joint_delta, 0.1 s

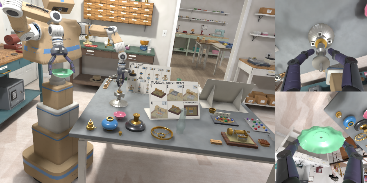R joints 138 40 -127 121 -74 3 100, 425 -348 390, 38 -19 -90, 45 90 -1, 113, tips 0 -65 147, 0 65 147. L joints 95 10 -124 61 -62 20 -120, 485 211 180, 0 0 -100, 8 -100 0, 35, tips 0 26 146, 0 -26 147. Torso joints 589. Base. Camera 1321 -1200 766, -40 84 -36, 88 46 10

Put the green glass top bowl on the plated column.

R500500500500500500500485t500511502i500484503 L470508573469441457752501t500501500i500499500 B500500500
